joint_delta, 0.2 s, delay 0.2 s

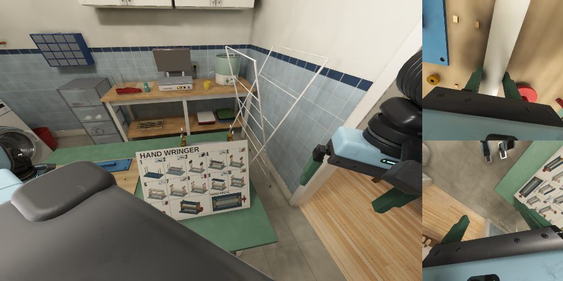R joints 101 29 -62 116 -76 114 -90, 347 -114 1193, 0 0 -100, 0 100 0, 110. L joints 80 101 -123 54 -50 53 -116, 74 823 868, 0 0 -100, -81 -58 0, 43. Torso joints 506. Base. Head 27 40. Camera 105 40 1441, 68 35 -64, 45 -89 0

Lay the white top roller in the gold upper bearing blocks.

R499500500500499500499500 L479572656560374587558488 B500500500
